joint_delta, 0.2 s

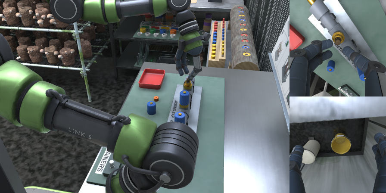R joints 5 45 32 -3 -116 -5, 625 -270 88, 0 0 -100, 100 0 0, 126, tips 0 -75 146, 12 74 147, -12 74 147. L joints 9 30 66 31 -75 122, 681 267 133, -4 4 -100, 69 -72 -5, 18, tips 0 18 146, 12 -17 146, -12 -17 146. Torso joints 829. Base. Camera 728 -549 617, -20 79 -58, 98 21 -4

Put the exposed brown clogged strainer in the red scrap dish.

R500500501500500500500 L500502466505527483498t500497500i500501500m500502500 B500500500
